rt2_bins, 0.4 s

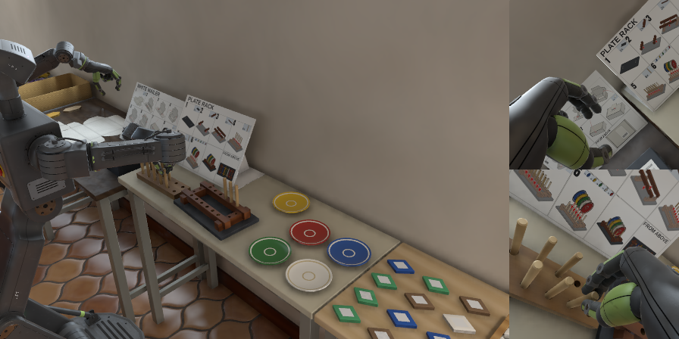R 474 -47 101, 0 1 -100, 100 -7 -1, 4, tips 15 37 125, 24 56 125, 7 56 125, -10 40 65, -21 39 58. L 480 291 346, 17 -5 -98, -95 25 -18, 44, tips 15 -17 124, 24 -76 126, 6 -76 125, -10 -40 66, -22 -39 59. Base. Camera -357 -1463 998, 59 64 -49, 72 -69 -3

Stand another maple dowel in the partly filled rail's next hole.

0 128 128 134 128 128 128 255 127 126 129 128 128 128 128 128 128 128 128 126 129 128 127 128 128 128 128 128 128 138 128 128 128 128 128 128 128 128 128 128 128 128 128 128 128 128 128 128
